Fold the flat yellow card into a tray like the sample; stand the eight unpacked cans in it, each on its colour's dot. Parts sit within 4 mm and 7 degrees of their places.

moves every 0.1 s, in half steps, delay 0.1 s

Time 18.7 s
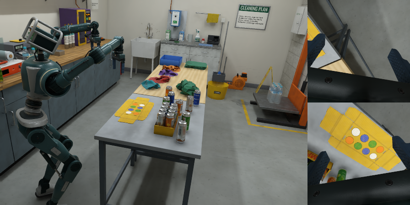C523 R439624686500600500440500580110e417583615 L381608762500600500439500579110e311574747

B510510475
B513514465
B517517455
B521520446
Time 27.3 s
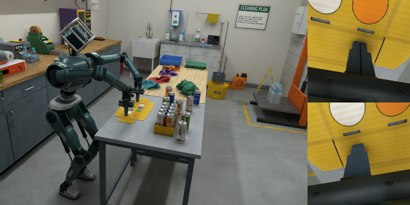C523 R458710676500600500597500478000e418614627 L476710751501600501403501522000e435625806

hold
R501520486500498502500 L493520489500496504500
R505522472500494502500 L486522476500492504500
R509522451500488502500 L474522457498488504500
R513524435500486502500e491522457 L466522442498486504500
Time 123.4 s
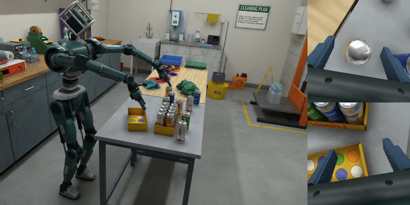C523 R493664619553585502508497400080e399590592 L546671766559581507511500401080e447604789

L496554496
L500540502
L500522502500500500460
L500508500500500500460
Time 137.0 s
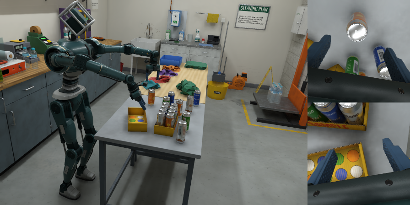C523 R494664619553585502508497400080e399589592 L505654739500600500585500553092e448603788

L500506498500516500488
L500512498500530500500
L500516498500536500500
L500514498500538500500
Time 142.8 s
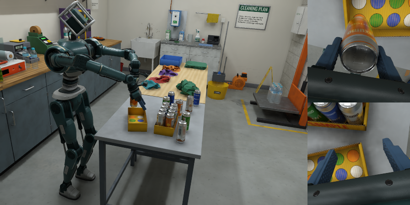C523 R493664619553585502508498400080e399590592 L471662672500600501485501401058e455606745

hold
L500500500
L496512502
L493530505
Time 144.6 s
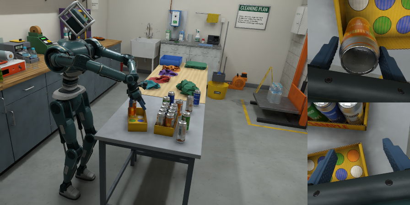C523 R493664619553585502508497400080e399590592 L470685673500600500485500401068e453617745

L504414502500500500512
L515396510
L528412521500500500500
L554444540499500492500
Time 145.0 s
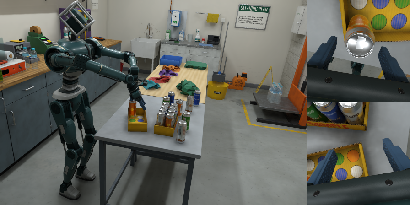C523 R493664619553585502508497400080e399590592 L471671674500600500485500401077e454610747

L578476559498500484500
L590496566496500479500
L594502566496500479500
L592504564496500479500
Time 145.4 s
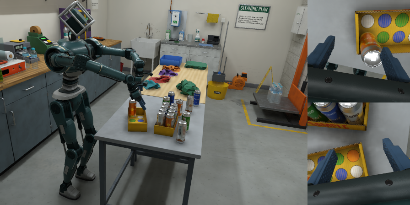C523 R493664619553585502508497400080e399590592 L485663685510600498485500401080e455606756

L592502566496500477500
L592500566496500477500
L592500566496500477500
L592500566496500477500
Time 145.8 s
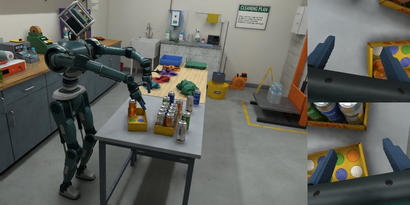C523 R493664619553585502508497400080e399590592 L505663699525597496485500401080e454606766

L590500564496500477500
L592500566496500477500
L592502566496500479500
L592504566496498479500
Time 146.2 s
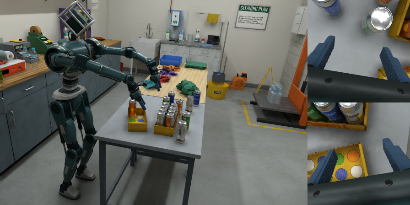C523 R493664619553585502508497400080e399590592 L524663713540592493484500401080e453607773

L590510566496498477500
L586524563496500477500
L576536556496500479500
L549526533498500486500
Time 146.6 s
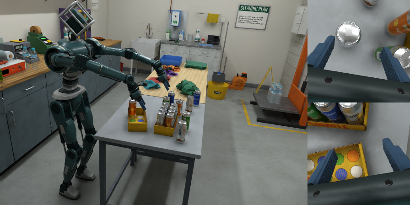C523 R493664619553585502508497400080e399590592 L542666727553584491485499401080e452611774

hold
hold
hold
hold
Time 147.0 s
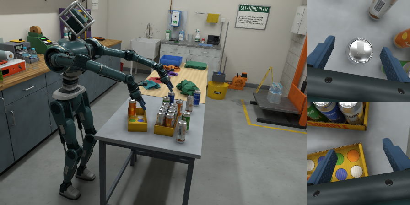C523 R493664619553585502508497400080e399590592 L548669731558581490485499401080e452613773

hold
L497524494502500500500
L495546487
L495558489
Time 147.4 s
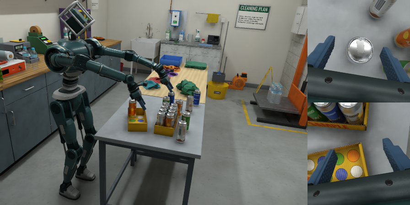C523 R493664619553585502508497400080e399590592 L548673731558581491485500401080e452614773

L498554496
L500540500
L500522500500500500460
L500508500500500500460
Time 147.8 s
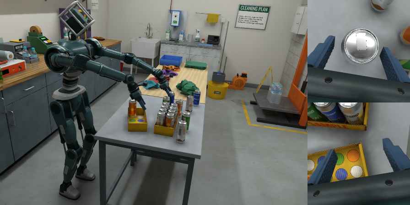C523 R493664619553585502508497400080e399590592 L548682730558581491485500401080e452619769

L498504500500500500460
L500502500500500500460
L500500500500500500460
L500502500500498500490
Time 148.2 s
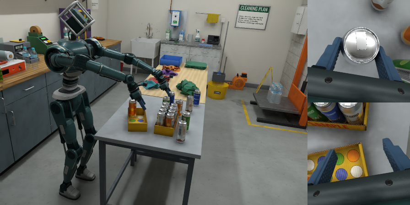C523 R493664619553585502508497400080e399590592 L548683729558581491484500401057e452620769

L500502500500498500490
L500502500500500500490
hold
hold
R461500508 L500458500e505472513
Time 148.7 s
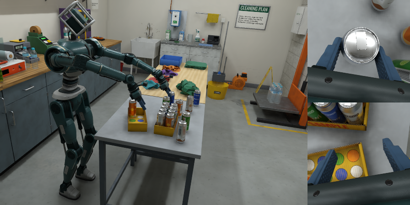C523 R493664619553585502508497400080e399590592 L548683729558581491485500401057e452620769

R422500516 L502414500
R400498517e443492452 L502382500
R400498517 L498384500
R404500518 L502388500
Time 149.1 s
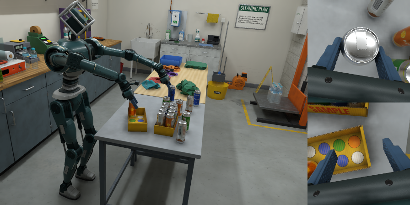C523 R478664622553585502508497400080e391587586 L547666730558581492485500401057e453612772

R412500519 L502390498
R442500512 L492394501
R477500504 L477400504
L447428508
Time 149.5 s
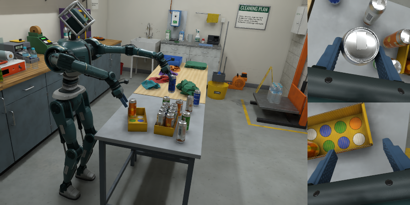C523 R463664624553585502508497400080e381587579 L546644730558581491485500401057e453602776

L416460513
L398482517
L394492515
L392496515e458492570
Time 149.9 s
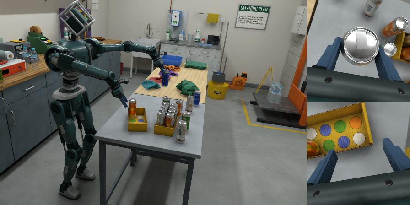C523 R463664625552585502508497400080e381587579 L529636733558581491485500401057e447598790

L392496515
L392494517
L400496516
L437498509
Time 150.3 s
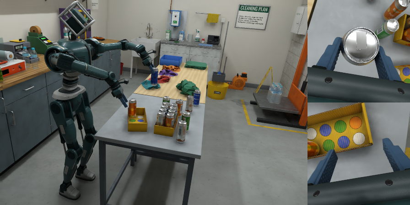C523 R463664625552585502508497400080e381587579 L507635736558581491485500401057e438597803

hold
L498500498
hold
hold
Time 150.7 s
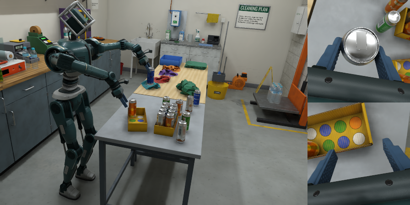C523 R463664624552585502508497400080e381587579 L501635736558581491485500401057e435597807

B500499501
B499498503
B498496505
B497494507
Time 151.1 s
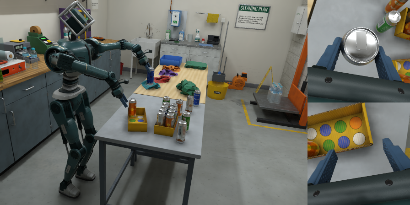C523 R463664625552585502509497400080e381587578 L501635737558581492486500401057e434597807

B496492510
B495491512
B495490514
B494488516
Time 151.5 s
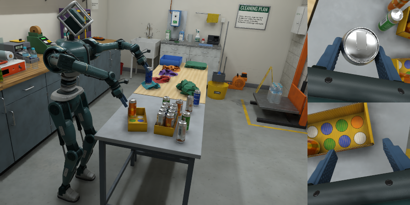C523 R462664625552585504512497401080e382587577 L497635738558581493489500401057e429597807

B493486518
B492484520
B492483522
B491481524
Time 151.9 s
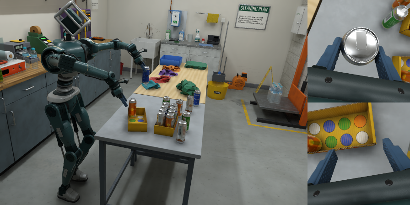C523 R462664627552585507517497402080e384587574 L490635742559581497494500400057e419597806

B490480526
B489478529
B489477530
B489475531
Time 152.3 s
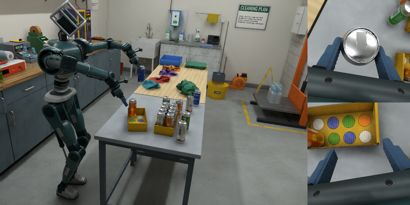C523 R461664629551585511525497403080e388587570 L480635746559581501502500400057e405597805

B488474533
B487473536
B486471537
B486470538
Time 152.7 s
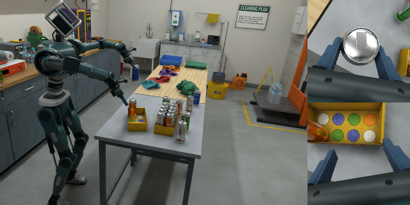C523 R460664631550585516534497406080e392587566 L467635749558581507512500401057e387597801

B485469540
B485468541
B484466543
B484465544
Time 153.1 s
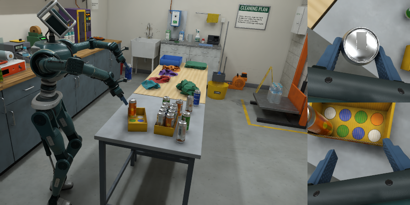C523 R458664634548585522545497411080e399587561 L451635752557581514524500403057e365597793

B484464546
B483463548
B483463548
B482462550
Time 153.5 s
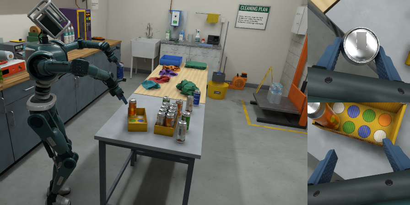C523 R456664637544585528557497418080e407587556 L433636753554581522537500407057e343597782

B482461550
B482460551
B482459552
B481459552
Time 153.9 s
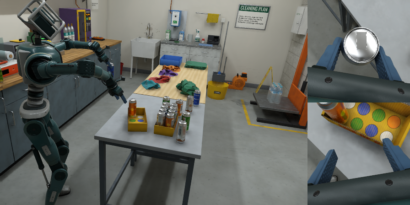C523 R452664639540585534569497427080e416587553 L413635751551581530550500414057e319597767

B481458553
B481458554
B481458554
B481457554
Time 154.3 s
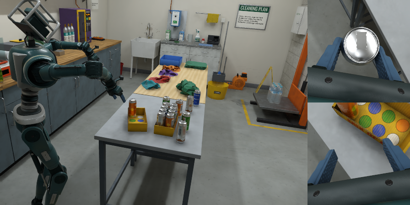C523 R449664642534585540579497439080e426587550 L392635745545581537563500423057e297597747

B481457555
B480456556
B480457555
B480456556
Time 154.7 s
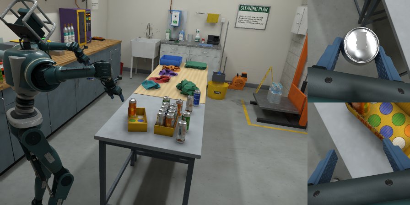C523 R445664643527585545588497453080e437587550 L372635736539581544575500434057e278597722

B481456556
B480456556
B480457555
B481457555
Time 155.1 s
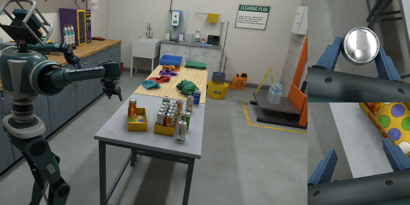C523 R440664644519585549595497468080e448587550 L353635724531581550585500447057e263597695

B481458554
B481458554
B481458554
B481458553
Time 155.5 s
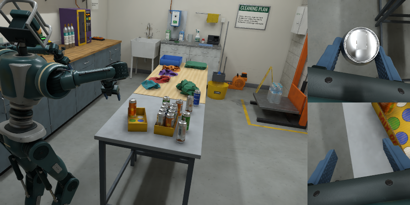C523 R436664645511585551599497483080e459587553 L337635710523581554592500461057e253597666

B481459552
B482460551
B482461550
B482461550
